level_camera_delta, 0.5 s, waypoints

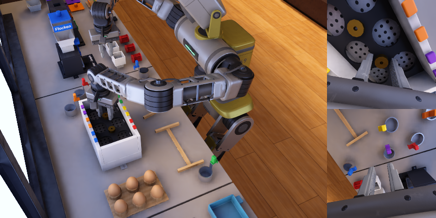R -243 848 1164, -2 100 6, -94 0 -33, 26. L -231 958 908, 0 100 0, -92 0 39, 36. Base. Camera 1070, 0 71 70, 100 0 0

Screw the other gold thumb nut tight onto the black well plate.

R499501499 L501500499501398501500 B500500500
